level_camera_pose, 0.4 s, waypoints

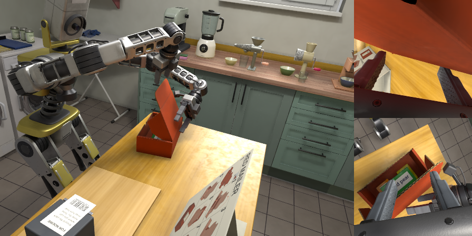R -24 366 1030, -13 91 40, 59 -25 77, 50. L 67 553 989, -41 55 -73, 33 83 44, 80. Base. Camera 648, 5 47 88, 99 -10 0
R494592507487591540559475577050 L517638497459555427533583544080 B500500500

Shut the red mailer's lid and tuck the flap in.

R494593507488591540559474576047
